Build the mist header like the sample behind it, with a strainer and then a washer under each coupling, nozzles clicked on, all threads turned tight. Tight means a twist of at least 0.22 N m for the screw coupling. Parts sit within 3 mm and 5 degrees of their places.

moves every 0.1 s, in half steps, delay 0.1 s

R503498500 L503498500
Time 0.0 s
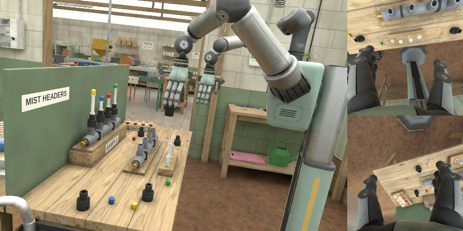C513 R554553601501600500466501406126t500425645i523574647m500574647r477574647e612460643 L509544516500600501534499594126t500576645i523426647m500426647r477426647e542457448

R501494499 L501494499
R501482499e496484499 L501482499e497484503
R501466499e496466499 L503466500e497466503
R504452499e497456500 L504452499e499456504
R504444499e500454497 L504446499e501454504
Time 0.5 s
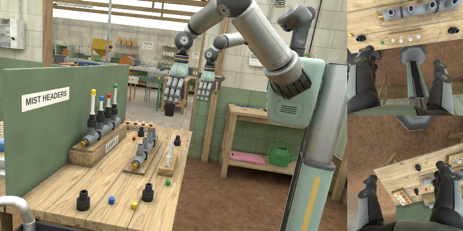C513 R554546601501600500466501406126t500425645i523574647m500574647r477574647e612453643 L509537516500600501534499594126t500576645i523426647m500426647r477426647e542450449

R503448500e500456497 L501448499e501456504
R501458499e496460499 L501456499e499460504
R501462499e494462500 L501462499e496462504
R501458499e496460499 L503460500e496460504
R503460500e496460499 L503460500e497460503
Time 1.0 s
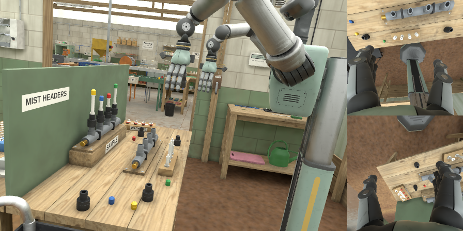C513 R554534601501600500466501406126t500425645i523574647m500574647r477574647e612442643 L509525516500600501534499594126t500576645i523426647m500426647r477426647e542439449

R503468500e493464501 L503466500e494464503
R503484500e493480501 Le494480503
L501496499
hold
R501496499
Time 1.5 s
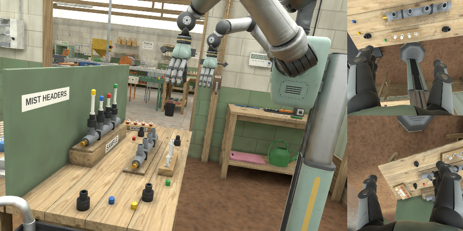C513 R554530602501600500466501406126t500425645i523574647m500574647r477574647e612437643 L509521516500600501534499594126t500576645i523426647m500426647r477426647e542434449

hold
hold
B504499505
B512498515
B522496527
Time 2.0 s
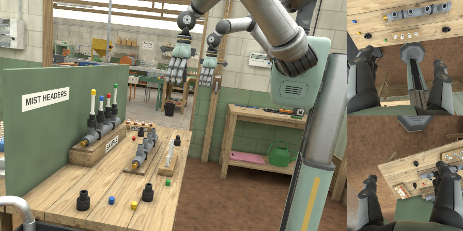C513 R552529601501600500468500405126t500425645i523574647m500574647r477574647e608437644 L509520514499600501532500595126t500576645i523426647m500426647r477426647e541434448

B531494539
B539493549
B545493556
B549493562
B550492563
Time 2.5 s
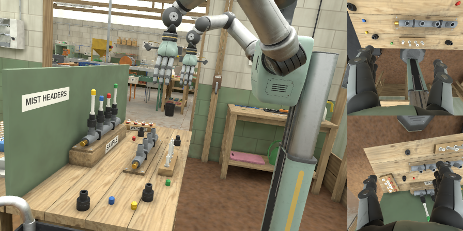C513 R517530592501600500486500401126t500425645i523574647m500574647r477574647e565437644 L491521499500600500514500599126t500576645i523426647m500426647r477426647e537434440

B549492563
B547493560
B543494556
B538494548
B530494539
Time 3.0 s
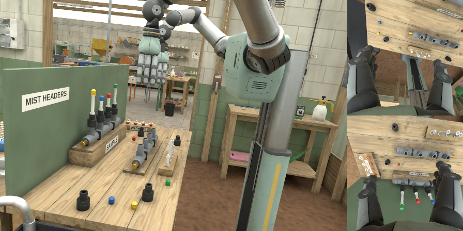C513 R482530574501600501508501400126t500425645i523574647m500574647r477574647e518437636 L477521477500600501492499600126t500576645i523426647m500426647r477426647e535434429

B522496528
B512498516
hold
hold
hold
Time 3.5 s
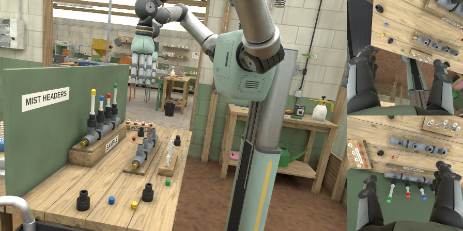C513 R475530568501600501514501401126t500425645i523574647m500574647r477574647e507437632 L475521471499600501486499599126t500576645i523426647m500426647r477426647e535433426

hold
hold
hold
hold
hold
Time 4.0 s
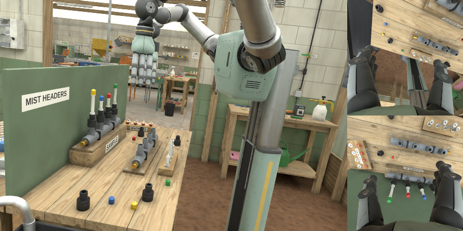C513 R474530568501600501514501401126t500425645i523574647m500574647r477574647e506437632 L474521471500600500486499599126t500576645i523426647m500426647r477426647e534434427

hold
hold
Ri500502499r500502499
Ri500509496r500509496
Ri500514493r500514493
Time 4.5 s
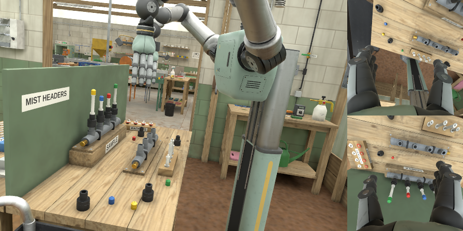C513 R474530568501600501514501401126t500425645i523576646m500574647r477576646e506437632 L475521471499600500486499599126t500576645i523426647m500426647r477426647e534434427

Ri500522487r500522487
hold
Ri500513491r500513491
Ri500508494r500508494
Ri500506495r500506495
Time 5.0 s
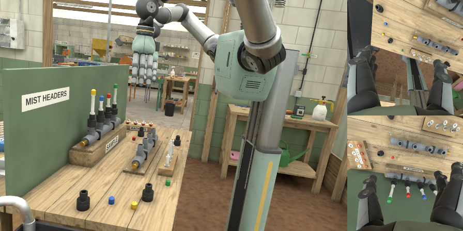C513 R474530568501600501514501401126t500424645i523599632m500574647r477599632e506437632 L475521471499600500486499599126t500576645i523426647m500426647r477426647e534434427

hold
R500502511t500503500m500497500 L503500492t500497500i500503500m500503500r500503500
R495506532500502500500t500507500m500494500 L506498472t500493500i500507500m500507500r500507500
R490514558499504501500t500509500m500491500 L510498448t500490500i500509500m500509500r500509500
R485528579499504501500t500511500m500490500 L513498425t500489500i500510500m500510500r500510500
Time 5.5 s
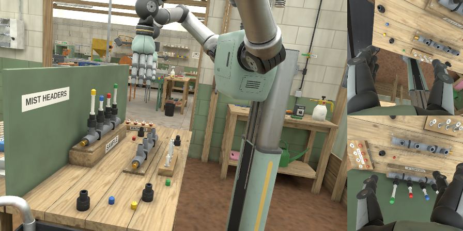C513 R473531574501600500512500401119t500431645i523603629m500567647r477603629e508439637 L475521465499600501486499599119t500569645i523433647m500433647r477433647e537435423

R482542590500504500500t500510500m500489500e518536555 L515498412t500490500i500510500m500510500r500510500
R481548592500504500500t500508500m500489500e519536551 L515498407t500492500i500511500m500511500r500511500
R481550592499504501500t500506499m500489499e518542550 L514498403t500494500i500511500m500511500r500511500
R482552590500504500500t500506499m500489499e518542547 L514498403t500495500i500511500m500511500r500511500
R482554588501504501500t500506500m500489500 L514498408t500494500i500511500m500511500r500511500
